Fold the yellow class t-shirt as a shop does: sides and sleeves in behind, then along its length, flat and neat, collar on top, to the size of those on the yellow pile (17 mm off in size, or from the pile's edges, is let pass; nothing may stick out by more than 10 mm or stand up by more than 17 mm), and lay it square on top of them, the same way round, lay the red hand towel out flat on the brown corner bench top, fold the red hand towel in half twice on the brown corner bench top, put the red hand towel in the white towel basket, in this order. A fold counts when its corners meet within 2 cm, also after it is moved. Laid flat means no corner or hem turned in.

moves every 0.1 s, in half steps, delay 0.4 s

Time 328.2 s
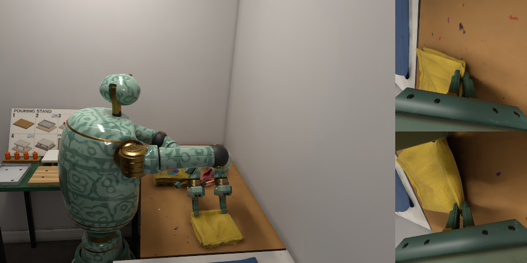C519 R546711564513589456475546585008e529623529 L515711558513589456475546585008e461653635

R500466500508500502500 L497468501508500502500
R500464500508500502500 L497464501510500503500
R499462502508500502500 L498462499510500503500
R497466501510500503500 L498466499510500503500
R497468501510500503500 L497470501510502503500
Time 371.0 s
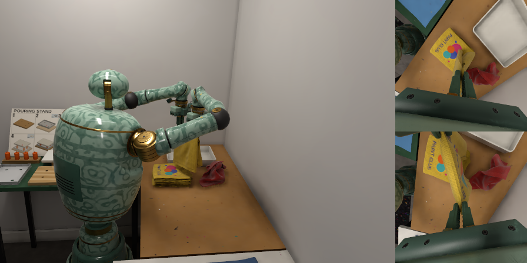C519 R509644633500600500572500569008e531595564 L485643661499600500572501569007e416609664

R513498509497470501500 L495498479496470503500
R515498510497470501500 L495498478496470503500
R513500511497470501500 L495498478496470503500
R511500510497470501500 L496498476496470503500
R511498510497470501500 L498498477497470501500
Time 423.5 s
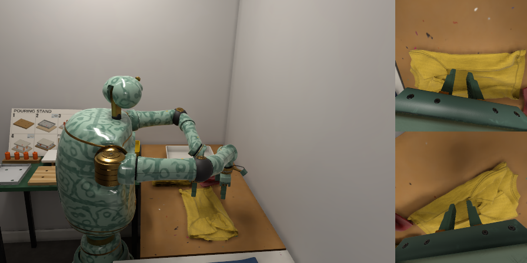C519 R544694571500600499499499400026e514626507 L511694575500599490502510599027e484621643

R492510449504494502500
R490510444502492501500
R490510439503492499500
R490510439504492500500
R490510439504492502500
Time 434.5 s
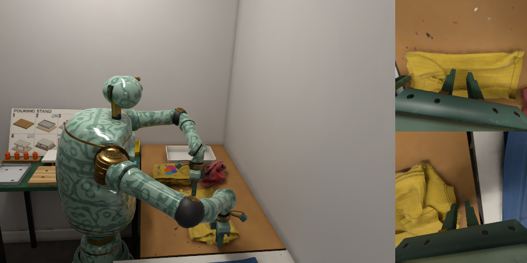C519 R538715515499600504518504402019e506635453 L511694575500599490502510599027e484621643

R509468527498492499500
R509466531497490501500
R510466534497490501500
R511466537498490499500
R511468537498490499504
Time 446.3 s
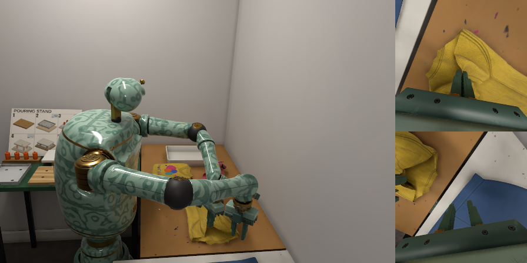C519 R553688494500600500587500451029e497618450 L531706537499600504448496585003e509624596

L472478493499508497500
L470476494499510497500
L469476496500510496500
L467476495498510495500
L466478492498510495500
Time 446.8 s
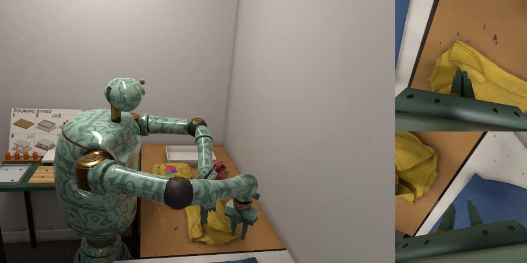C519 R553688494500600500587500451029e497618450 L523700535504600503454499589003e509617597

L467484495500510496500
L467490495500510496500
L467496495500510496500
L467500495502510496500
L464502496502508496500
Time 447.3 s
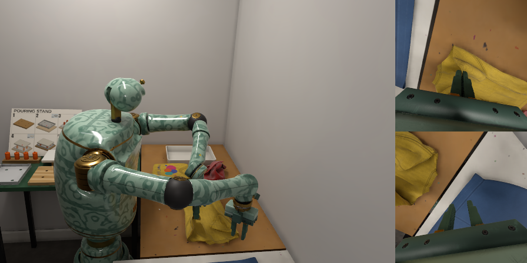C519 R553688494500600500587500451029e497618450 L515695533509600502462502592003e508612597

L463504497503508495500
L465506498503510495500
L466506497502510496500
L470506498502506496500
L471506499502506496500
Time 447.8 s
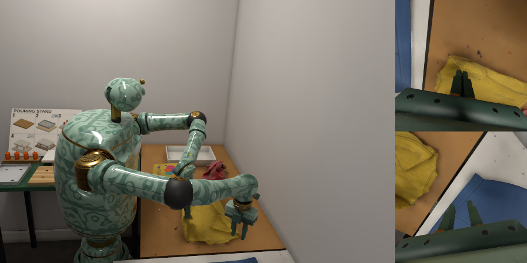C519 R553688494500600500587500451029e497618450 L505695532514599503470502595003e507608593

L473508500502506496500
L474512498502506496500
L476516499
L475516501501504498500
L478516500501504498500
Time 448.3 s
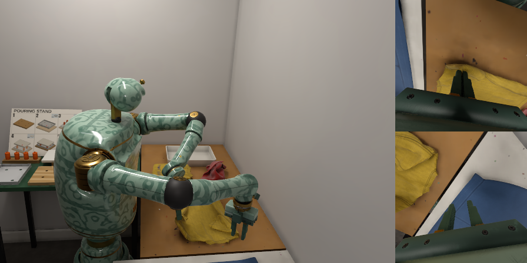C519 R553688494500600500587500451029e497618450 L498697531517598503476501597003e507608589

L481514502501504498500
L487512500
L491508500501502498500
L496504500
L497500501
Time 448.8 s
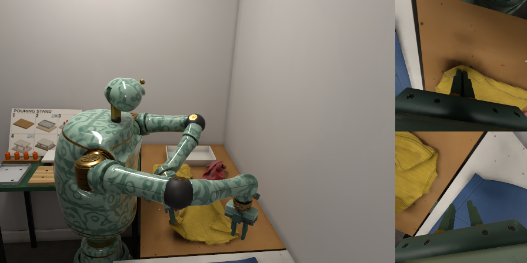C519 R553688494500600500587500451029e497618450 L492702531520598504481500598003e506610583

hold
hold
hold
hold
hold
hold
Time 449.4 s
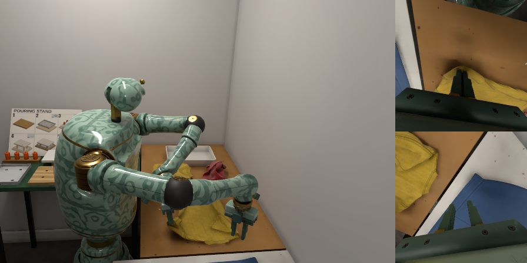C519 R553688494500600500587500451029e497618450 L491703531520598504481500598003e506610582

hold
R499500502500502500500
R497500505500506500500
R494502513500512500500
R491502518500516500500
R490504524500520500500
R488504530502524501500
R486506533502530501500
R487508536500532500500
R486508538500534500500
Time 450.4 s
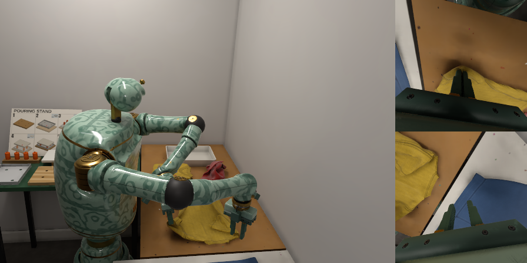C519 R552689497500600500582500442029e498619451 L491703531520598504481500598003e506610582

R484508541502536501500
R484508541502536501500
R484508541502538501500
R481508542502538501500
R481510542502536501500
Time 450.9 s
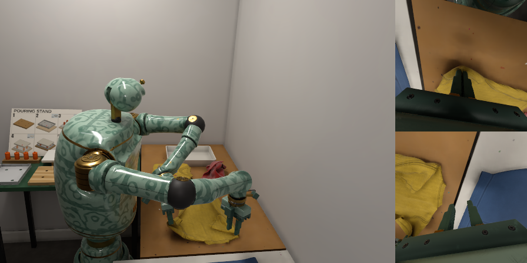C519 R549691506500600501561501421029e499621455 L491703531520598504481500598003e506610582

R483510539502534501500
R484510537502532501500
R485508535500530500500
R485508530500528500500
R485510530502526501500
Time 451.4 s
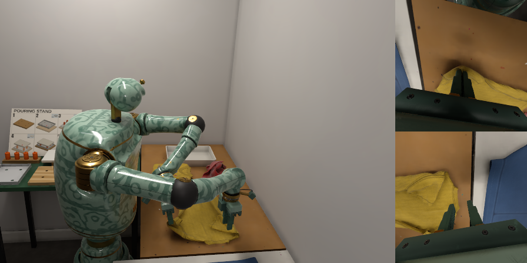C519 R545693516499600502534503406029e501624459 L491703531520598504481500598003e506610582

R486510529502524501500
R484512528500524500500
R481514529500524500500
R480514530500524500500
R480514530501524498500
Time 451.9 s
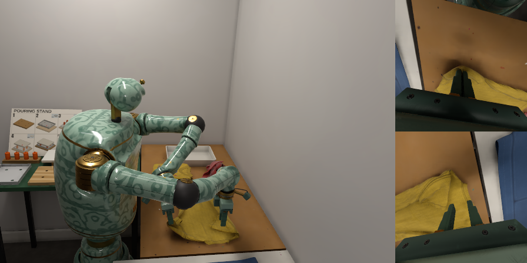C519 R541696526499600503507503400029e502627464 L491703531520598504481500598003e506610582

R481514529503522499500
R484514528503520499500
R484514523500520500500
R485512522500518500500
R486510520501516498500
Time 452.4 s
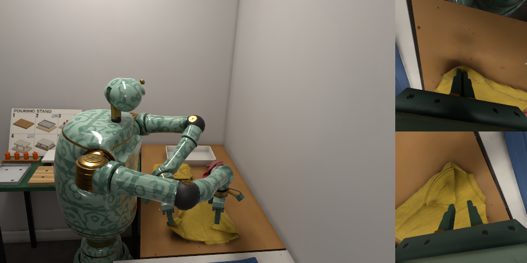C519 R536700533500600504484504401029e502631469 L491703531520598504481500598003e506610582

R488508516501512498500
R493506510500508500500
R496504507500506500500
hold
hold
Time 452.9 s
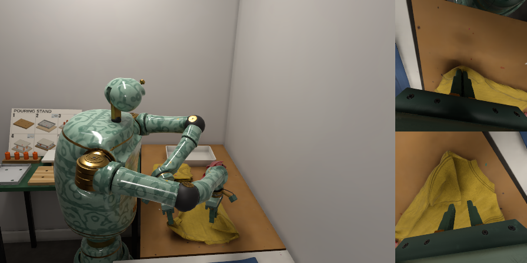C519 R532704540502600504466505406029e502635472 L491703531520598504481500598003e506610582

R498498499
hold
R500500500
R500506500
R501514498500502500500
R504524497500504500500
R504530497500504500500
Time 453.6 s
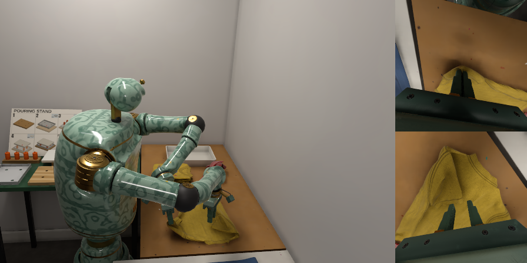C519 R531705542502600504462505408029e502636473 L491703531520598504481500598003e506610582

R504530497500504500500
R503528499
R501522498
R500516500
R500512500
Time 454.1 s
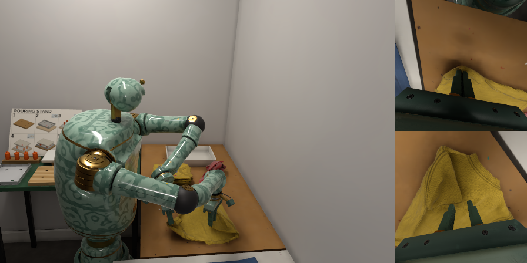C519 R532710541502600504460505409029e501640474 L491703531520598504481500598003e506610582

R500510500
R500508500
R498506499
R498506499
R500506500
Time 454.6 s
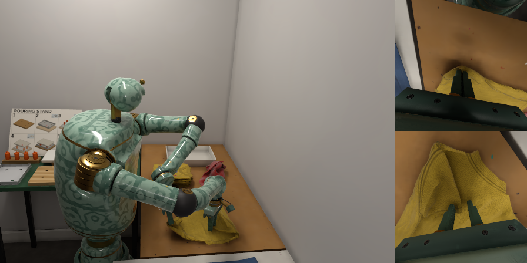C519 R532716541502600504459505409029e501643475 L491703531520598504481500598003e506610582

R500506500
R498508499
hold
hold
R498504499
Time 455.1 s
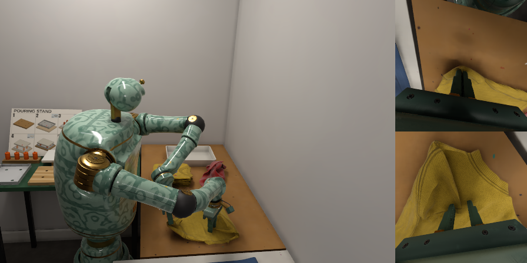C519 R532717541502600505459505409029e500643475 L491703531520598504481500598003e506610582

R498500499500500500496
R499500502
R501500503500500500493
R501500503
R501500503500500500497
R502500505
R502500505500500500496
R502500505
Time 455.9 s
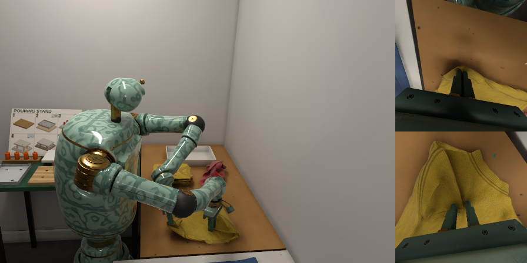C519 R532717541502600505459505409020e500643475 L491703531520598504481500598003e506610582

R500500504500502500496
R500500504
R502500505500500500497
R502500505
R502500505
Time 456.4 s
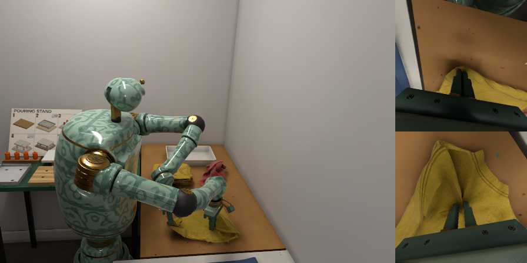C519 R533717542502600505459506409010e500643477 L491703531520598504481500598003e506610582

hold
R503500504
hold
hold
hold
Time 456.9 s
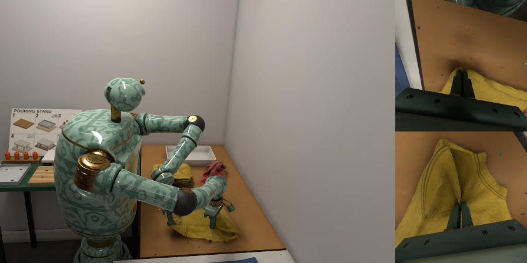C519 R533716544502600505459505409005e501643478 L491703531520598504481500598003e506610582

R497500501
R497498501
R497496501
R498490499
R498486499
R497482501
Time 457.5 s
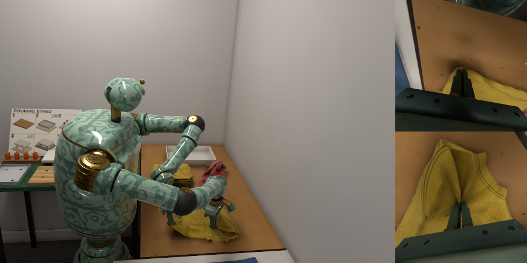C519 R533716544502600505459506409005e501643479 L491703531520598504481500598003e506610582

R496482500
R496484498
R498484499
R497488501
R497492501
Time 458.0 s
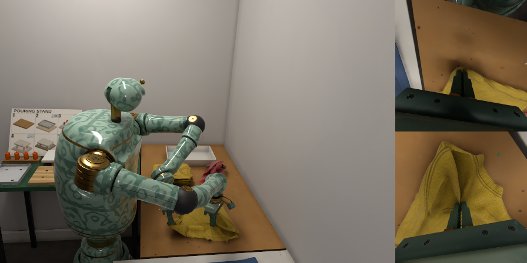C519 R533713544502600505459506409005e501642478 L491703531520598504481500598003e506610582

R498496499
hold
hold
hold
R500504500
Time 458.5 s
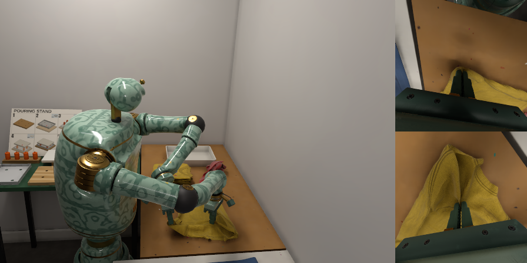C519 R532710544502600505459506409005e501640477 L491703531520598504481500598003e506610582

R502508501
R502514501
R502516501
R502516501
R502516501
R502512501
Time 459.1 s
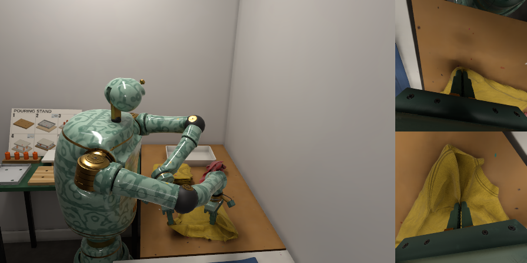C519 R533712544502600505459506409005e501641477 L491703531520598504481500598003e506610582

R500508500
R500506500
R500504500500500500503
R498502499501500498500
R497502496504500497507
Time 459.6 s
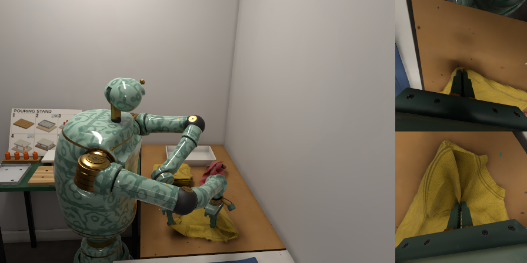C519 R533716544502600505459505409005e501643479 L491703531520598504481500598003e506610582

R496504494508500497500
R496504494509500495506
R496504494
R496504494500500500506
R495504493496500503500
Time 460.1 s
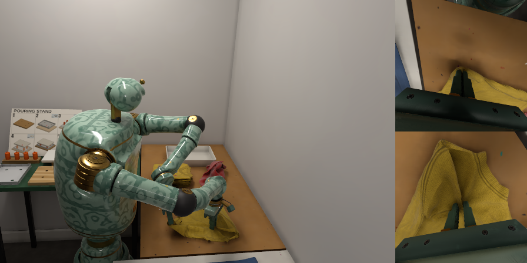C519 R533717544503600507459508409012e500643477 L491703531520598504481500598003e506610582

R495506491495500502506
R495504491496500503500
R495504491496500503506
R495506491
R495504493497500501500
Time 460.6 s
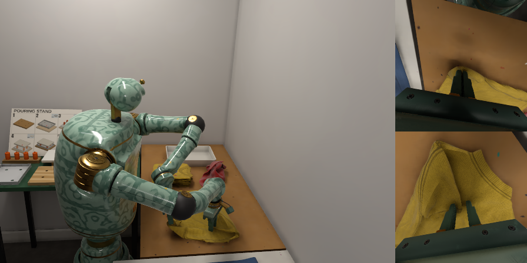C519 R533717542504600509459510409030e500644474 L491703531520598504481500598003e506610582

R496500496
R499496497
R500488500
R500482500497500501500
R498478499
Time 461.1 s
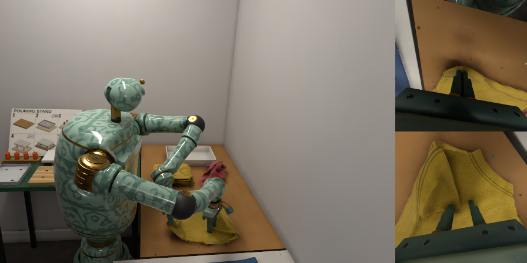C519 R532717540503600506459507409035e500643473 L491703531520598504481500598003e506610582

R498480499
R500484500
R499488502
R499492502
hold
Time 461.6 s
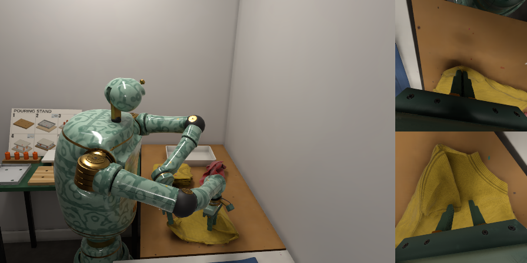C519 R532713540502600505459506409036e501641473 L491703531520598504481500598003e506610582

hold
R498500499
hold
R500502500496500503500
R503506499494500504495
R506510501492500503500
R509512500489500504500
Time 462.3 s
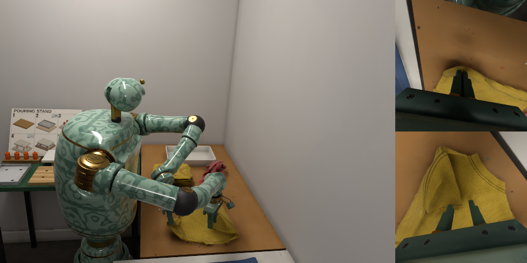C519 R532711540502600505459506409036e501640473 L491703531520598504481500598003e506610582

R507510499489500504500
R504510500492500503500
R502508501
R500508500497500501497
R500508500
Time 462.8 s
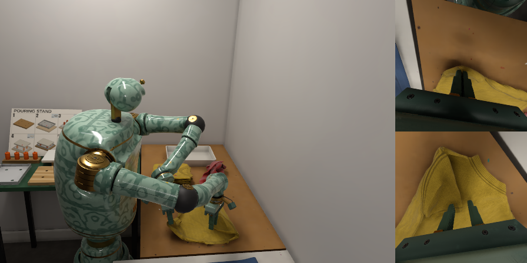C519 R533713540499600498459498409031e502639480 L491703531520598504481500598003e506610582

R497506501500500500500
R498504499
R500502500
hold
hold
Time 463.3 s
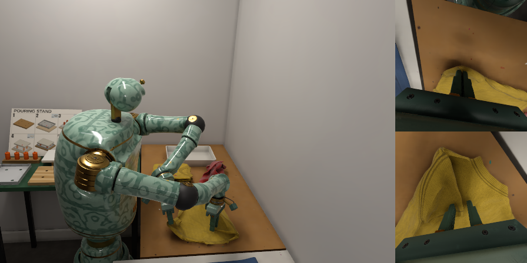C519 R534716540498600495459494409028e501640482 L491703531520598504481500598003e506610582

hold
R500500500500500500497
R501500503500500500493
R500500504
R500500504500500500494
R502500505
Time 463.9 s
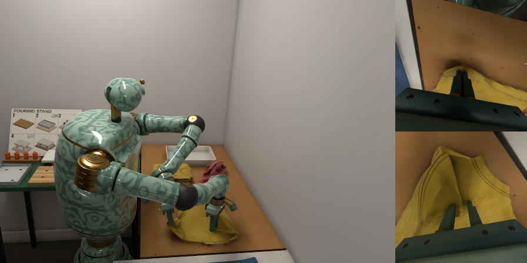C519 R534716540498600495459494409027e501641482 L491703531520598504481500598003e506610582

R502500505500500500497
hold
R501500503500500500497
R502500505
R502500505500500500497
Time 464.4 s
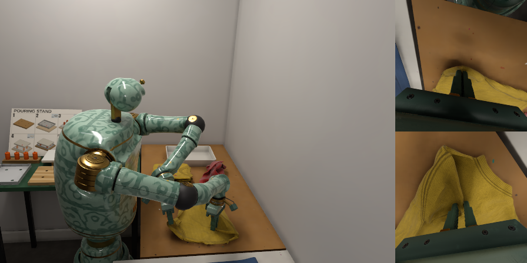C519 R534716541498600495459495409012e501641484 L491703531520598504481500598003e506610582

R500500504
R501500503
R503500504
hold
hold
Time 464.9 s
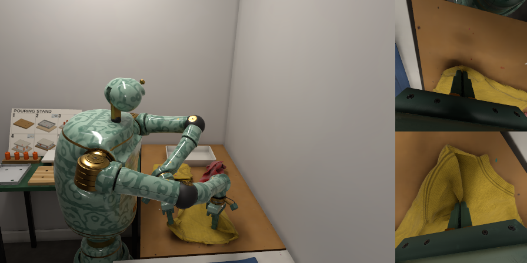C519 R535716543497600495459494409003e501641485 L491703531520598504481500598003e506610582

R499500502
hold
hold
R497496501
R497492501
R498488499
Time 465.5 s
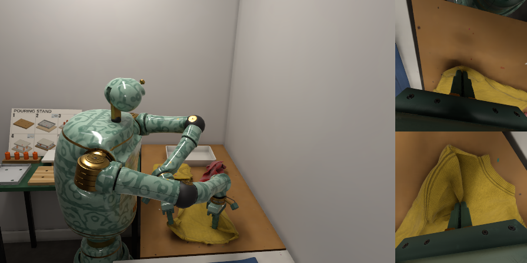C519 R535716543497600495459494409003e501641486 L491703531520598504481500598003e506610582

R496484498
R496482498
R496482500
R497486501
R498490499
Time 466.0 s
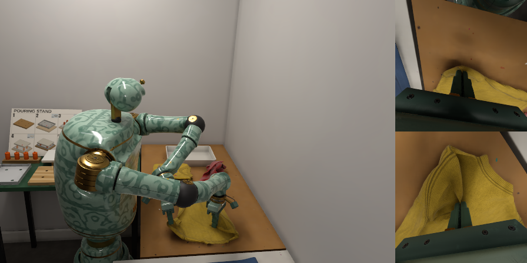C519 R535715543498600495459494409003e501640486 L491703531520598504481500598003e506610582

R498494499
hold
hold
R500496500
R500490500503500499500
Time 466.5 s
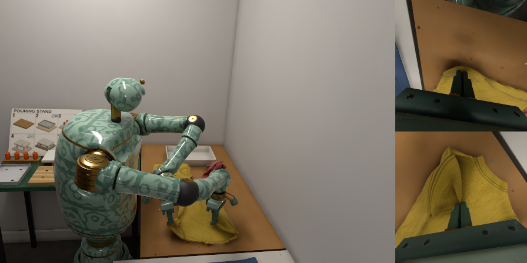C519 R534711543498600495459495409003e502638484 L491703531520598504481500598003e506610582

R502484501503498499500
R504480500503496499500
R504476500505496498500
R503474499
R503476499504498497500
R502478501
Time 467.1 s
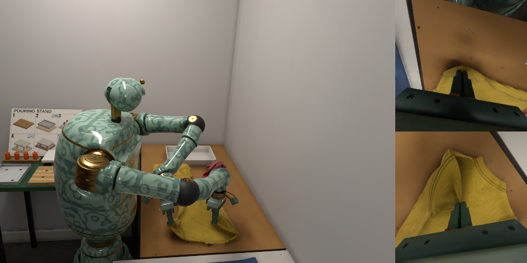C519 R535709543498600496460496408003e502636483 L491703531520598504481500598003e506610582

R500480500502498496500
R496482500500498496500
R492484498501498494500
R489486499501498494500
R489488499501498494500
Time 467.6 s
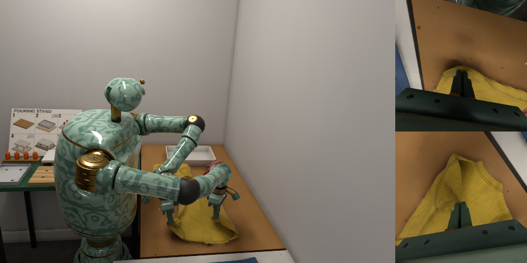C519 R536703543500600500462500408003e503633480 L491703531520598504481500598003e506610582

R491492500501498494500
R489498499503500495500
R487502498503500495500
R487506500501500494500
R485512499501500494500
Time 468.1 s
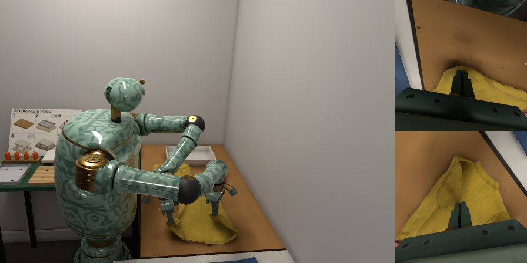C519 R534699543505600501464502407003e503631477 L491703531520598504481500598003e506610582

R485514499501500494500
R485516499
R487516498499500497500
R487516498
R489516499501500498500
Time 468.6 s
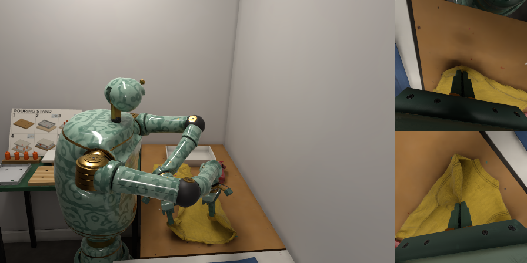C519 R531700543511599502464506407003e503632474 L491703531520598504481500598003e506610582

R489520499
R492522498
R492524498
R491522500500502500500
R491522500
